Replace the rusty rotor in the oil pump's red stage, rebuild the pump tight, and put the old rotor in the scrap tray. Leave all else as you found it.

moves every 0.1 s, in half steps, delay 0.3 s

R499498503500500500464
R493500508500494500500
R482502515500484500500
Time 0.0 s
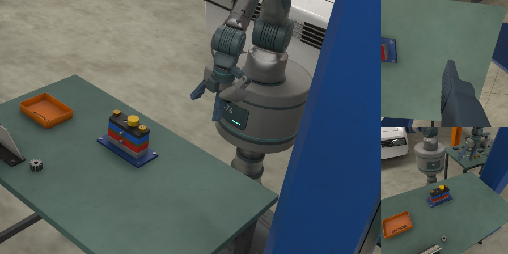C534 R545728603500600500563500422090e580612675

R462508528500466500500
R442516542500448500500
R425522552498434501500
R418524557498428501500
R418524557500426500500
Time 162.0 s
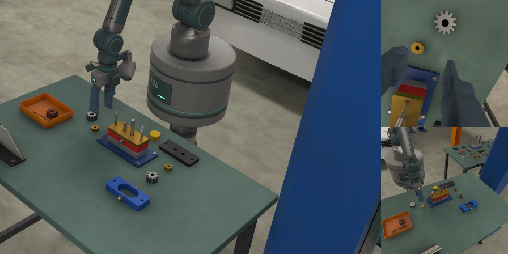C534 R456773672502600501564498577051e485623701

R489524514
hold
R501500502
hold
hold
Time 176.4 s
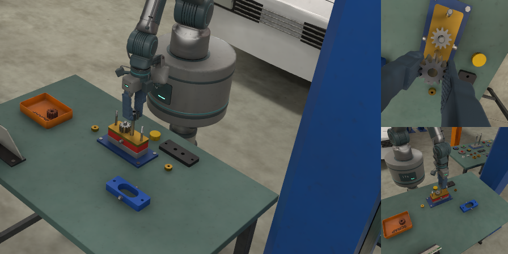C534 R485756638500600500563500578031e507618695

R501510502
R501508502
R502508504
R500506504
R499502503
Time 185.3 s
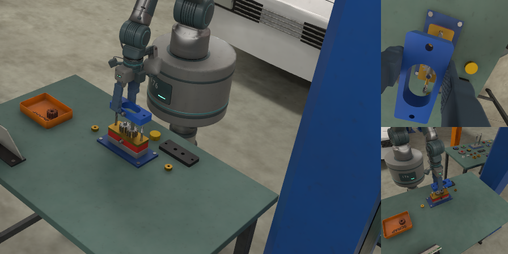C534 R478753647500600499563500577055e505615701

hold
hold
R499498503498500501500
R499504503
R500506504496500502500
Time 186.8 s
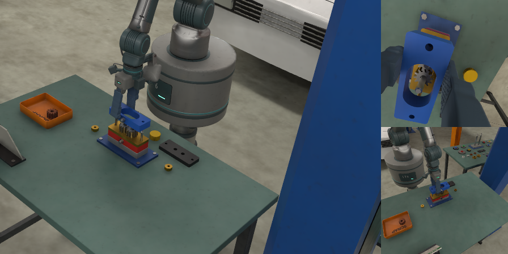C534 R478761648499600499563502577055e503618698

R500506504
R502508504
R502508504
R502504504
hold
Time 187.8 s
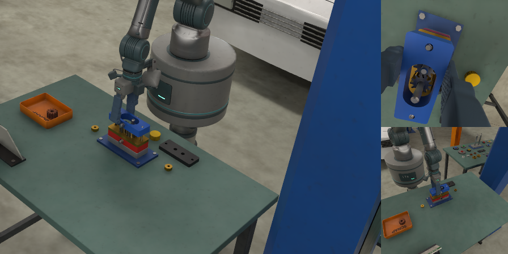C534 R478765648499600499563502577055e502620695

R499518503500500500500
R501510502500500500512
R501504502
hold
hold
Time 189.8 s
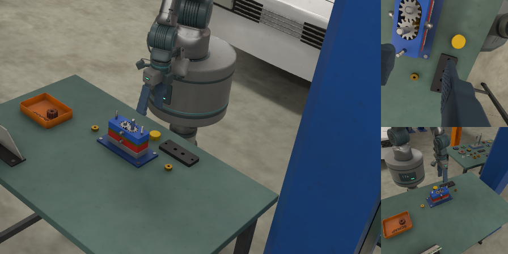C534 R504752645502600503563497577067e516613702

R569584497503500497500
R550596499
R532598498
R516578501
R506550504
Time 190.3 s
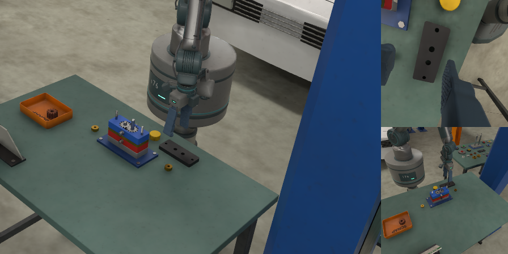C534 R526769643504600507563492577067e525621688

R502522504
hold
hold
hold
R498506501499502498500
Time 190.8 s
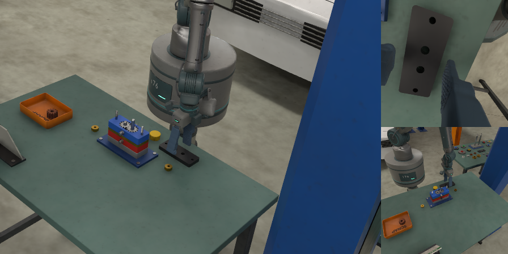C534 R529785643505600507563492577067e527632675

R499514498
R499522498
R500524500
R498520501
R498512501
hold
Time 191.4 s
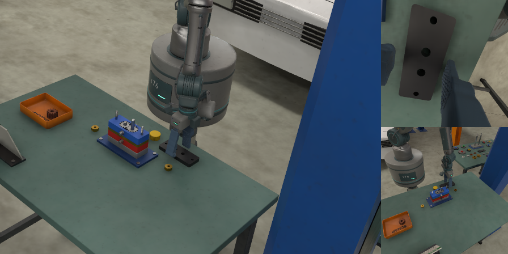C534 R529788642506600507564491577067e526636672

hold
hold
R499498503500500500460
R499498503500500500460
R501498502500500500460
R501498502500500500490
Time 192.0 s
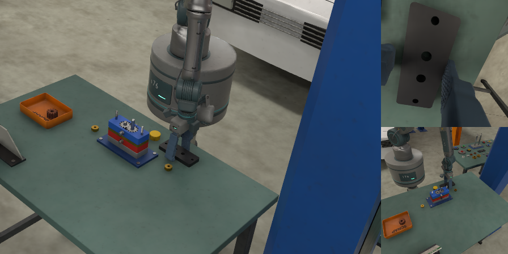C534 R529791642506600506564492577067e526637671

R501498502500500500490
R501498502500500500490
R501490502
R499476503
R496450502
R495420502
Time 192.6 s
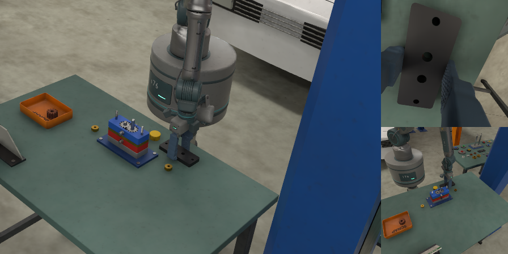C534 R529791642506600506564491577055e526637670

R488400503
R479394503
R466398502
R451406503
R433422502
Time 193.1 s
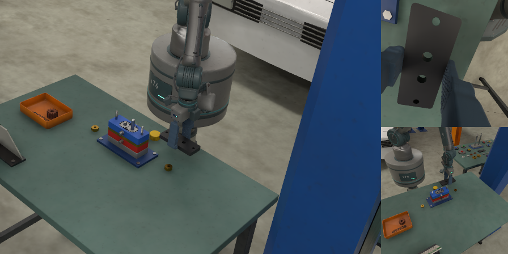C534 R527776642506600506564492577055e525627681

R416440503
R402460503
R396478504
R397494505
R401504506
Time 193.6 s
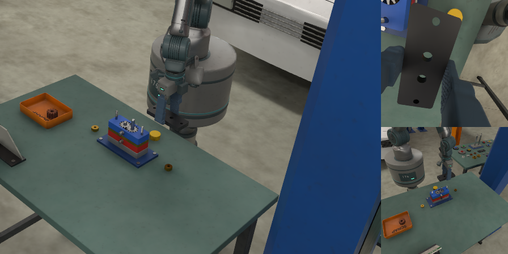C534 R510754643506600506564491577055e516615698

R420510504
R449518504
R477516502
R492508502
hold
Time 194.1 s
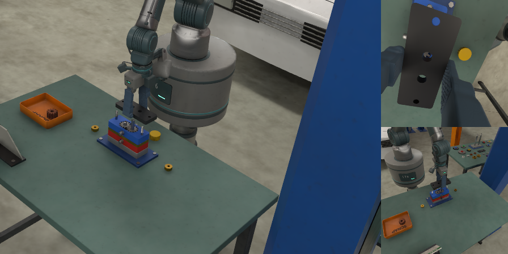C534 R487753643507600507564490577055e507617697

hold
hold
R501502502
R501510502498498501500
R501514502
R500514504
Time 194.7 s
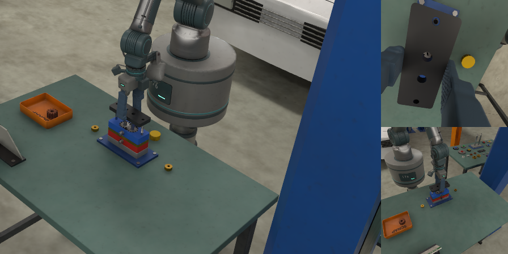C534 R484756643506600507564491577055e505619695

R500512504
R499508503
R501502502
R501498502
hold
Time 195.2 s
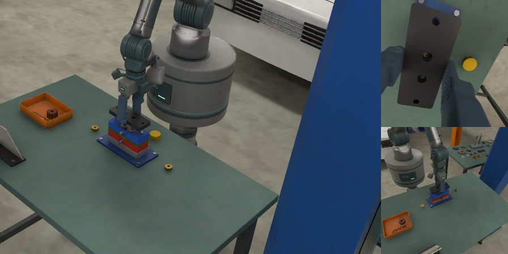C534 R484760643505600506563492577055e504621693

hold
R499506503
R499518503
R501524502
R501522502
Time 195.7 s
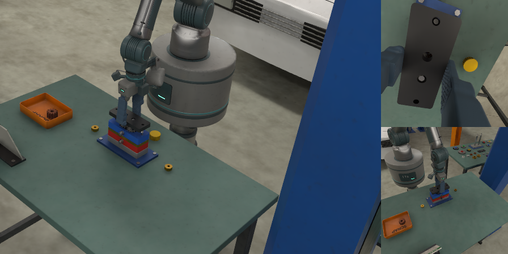C534 R484762643505600506563492577055e503622692

R502516504
R500508504
R499502503
hold
hold
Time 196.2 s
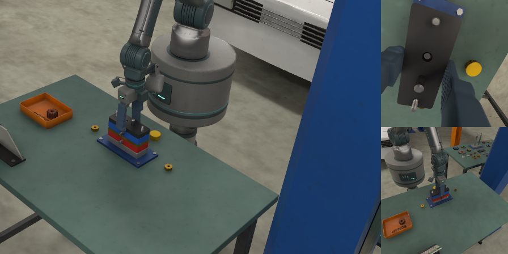C534 R484768643505600506563492577055e502624689

R501496502
hold
hold
hold
R499498503500500500512
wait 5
R502492504
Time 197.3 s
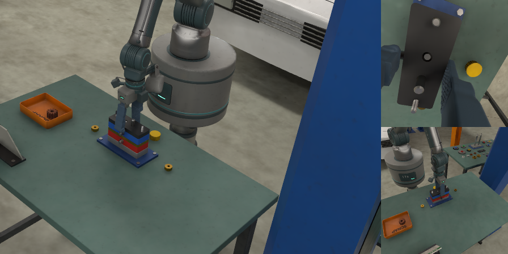C534 R484768643505600506563492577068e502625688

R502482505
R503464507
R501438506
R488424512498500501470
R461436525
R437464540496500502500
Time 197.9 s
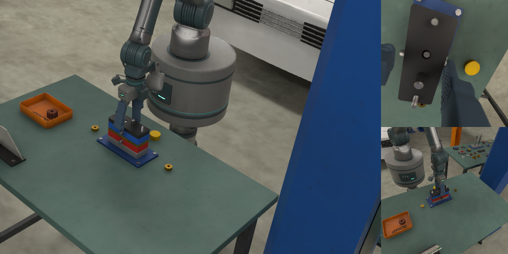C534 R484763644505600506563492577068e504621693

R419496548495500502500
R414522553495500504500
R415540550496500506500
R424556546496500506500
R439574539
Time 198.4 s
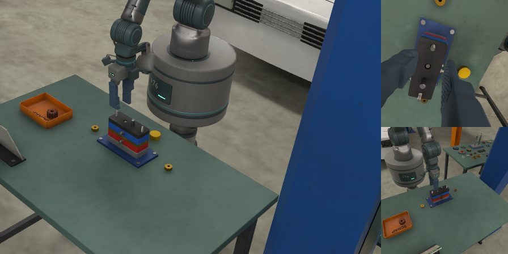C534 R472753651504600503563495577038e501616702

R454588530497500503500
R471594518
R483586512
R494564507
R500538504
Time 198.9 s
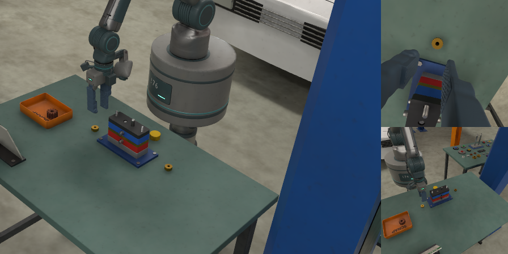C534 R454769661502600500563499577038e486624699

R501514502499500503500
hold
R501498502
hold
hold
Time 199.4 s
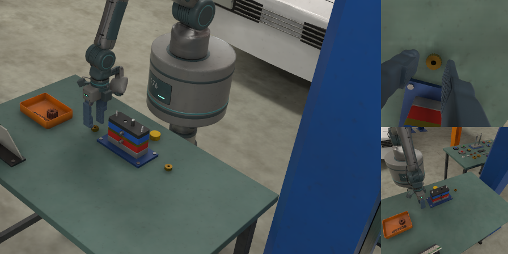C534 R451784663501600500563500577038e478633693

R501504497
R500510496
R499520498
R500526500
R501522502
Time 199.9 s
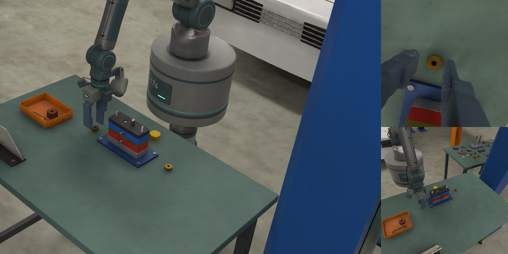C534 R451785662500600499563500577038e478634692

R500512500
R500506500
R500504500
R500502500
hold
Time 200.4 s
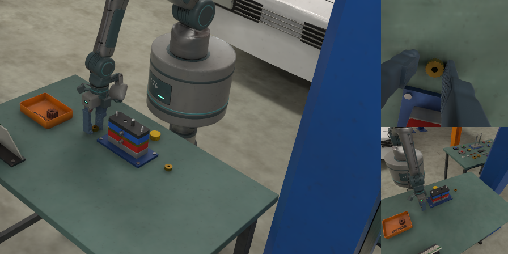C534 R451791662500600499563500577038e476638689

hold
R501500502500500500462
hold
hold
hold
hold
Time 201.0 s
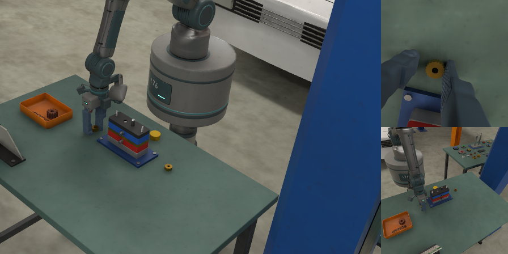C534 R451791662500600500563500577037e475638689

hold
R500492500
R498478501
R500452500500498500500
R503422501500494500500
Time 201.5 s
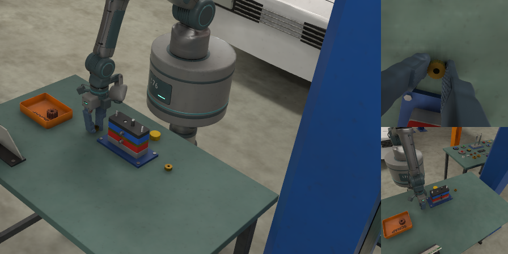C534 R451791662500600500563500577022e475638689

R507400497500486500500
R511394495500476500500
R518400487500456500500
R528410480502432499500
R536432473502412499500
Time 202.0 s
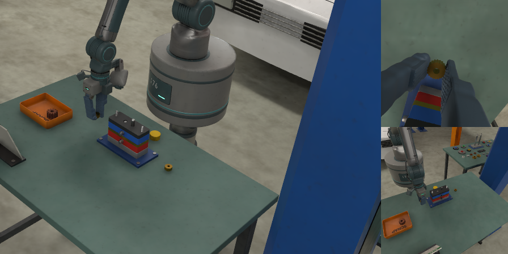C534 R451774661500600499558501582022e482628696

R539462471500400500500
R539484471500396500500
R539494471500398500500
R535500475499416498500
R524506485499442498500
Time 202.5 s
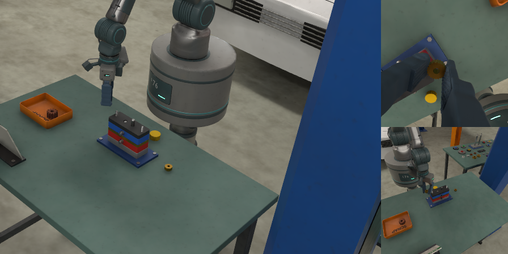C534 R460757654500600500488500599022e494618703

R513506494497468499500
R504502500498486501500
hold
hold
R501502502499502498500
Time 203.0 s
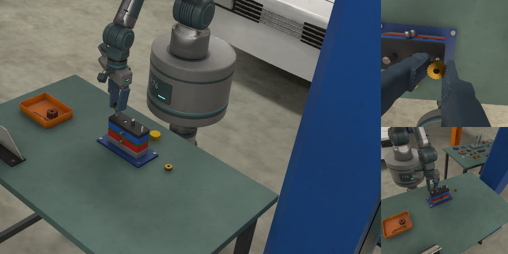C534 R466758649500600500437500577022e498619700

R501508502
R501512502
R501510502
R501508502
R501506502
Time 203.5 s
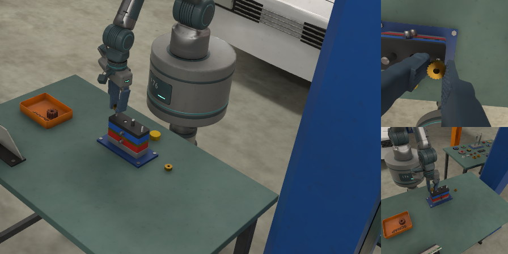C534 R466759649501600500437501577022e497619699

hold
hold
hold
R500502504
R500508504
R499510503
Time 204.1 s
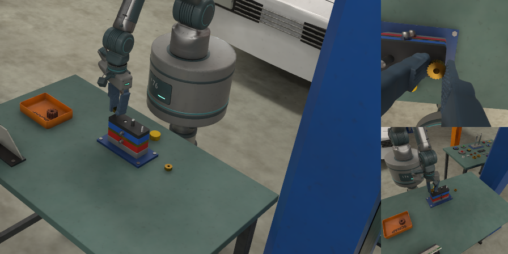C534 R466761649501600500437501577022e496620698

R501506502500506500500
R504502505500534500500
R507500506500566500500
R510500507500594500500
R511500504500610500500
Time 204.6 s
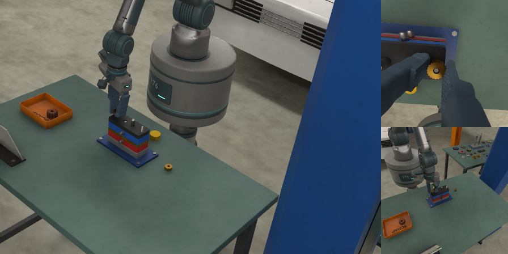C534 R466763649501600500440500580022e496621696

R512500501500616500500
R513500499500618500500
R512500497500620500500
R511500495500620500500
R507500492500618500500
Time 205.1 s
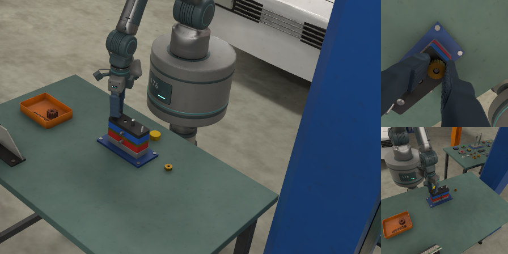C534 R469763650500600500527500596022e497621697

R505500491498618501500
R502500490498618501500
R499500489498618501500
R498500490498620501500
R496500491498620501500
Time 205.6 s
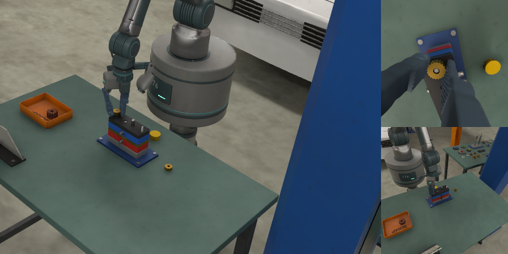C534 R471763647500600500598500522022e498621695

R492500493500618500500
R490500493500618500500
R489500496501620502500
R488500499501620502500
R487500501501618502500
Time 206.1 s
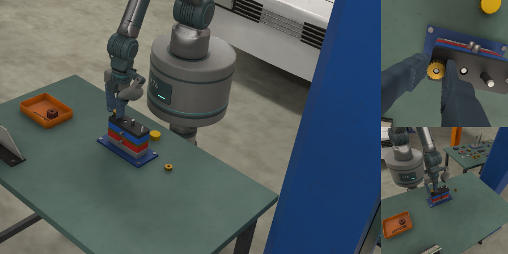C534 R469763644500600500557500418022e497622694

R486500504501618502500
R487500506501618502500
R489500509501618502500
R492500510500618500500
R492500512500620500500
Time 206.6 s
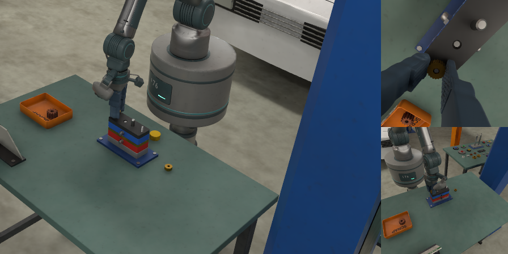C534 R467764644500600500454500411022e496623694

R495500513502620499500
R498500514502616499500
R500500513502604499500
R501500513502586499500
R502500508500552500500
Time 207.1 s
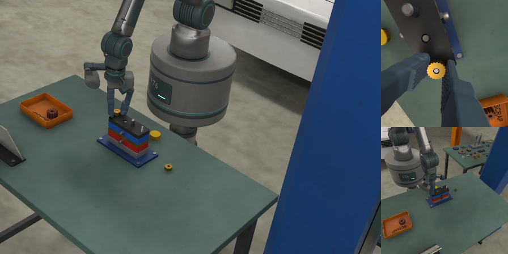C534 R465764647500600500400500498022e495622695

hold
hold
hold
R501498502
hold
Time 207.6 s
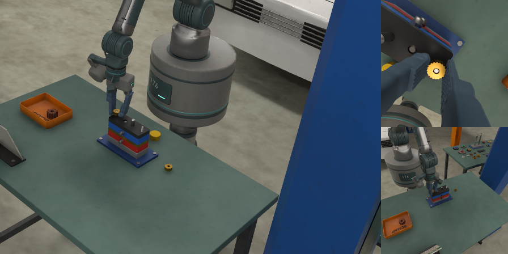C534 R465764648500600500407500538022e495622696

hold
hold
R501498502500500500511
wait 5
R499496503500488500500
R495496498500456500500
R495496494500422500500
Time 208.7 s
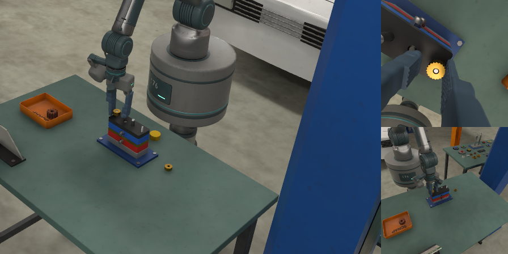C534 R465764648500600500407500538034e495622696

R498498490500398500500
R501496488500386500500
R506496489500380500500
R508496490500380500500
R512498492500380500500
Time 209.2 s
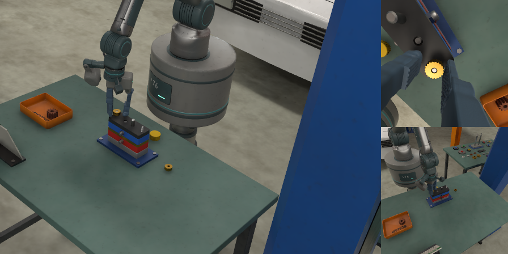C534 R464763646500600500401500489034e495623695

R513498494500380500500
R514498498499380498500
R516498501499380498500
R516498506497378499500
R515496509498378501500
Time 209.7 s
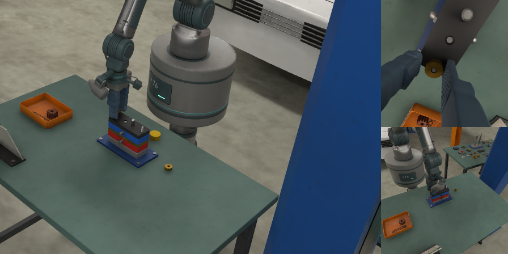C534 R467763643500600501465501406034e496623693

R512496512500380500500
R510498513500380500500
R508498514500380500500
R506498517500380500500
R502498519500380500500
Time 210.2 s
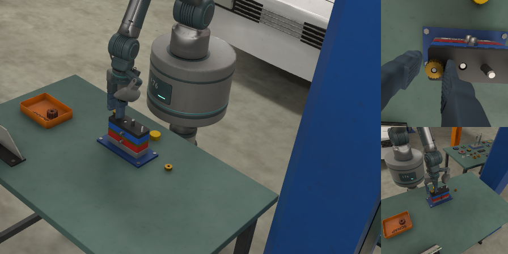C534 R471763645499600500576501435034e498622694

R498496519500380500500
R495496518500380500500
R493498514500380500500
R491498513500380500500
R487498510500378500500
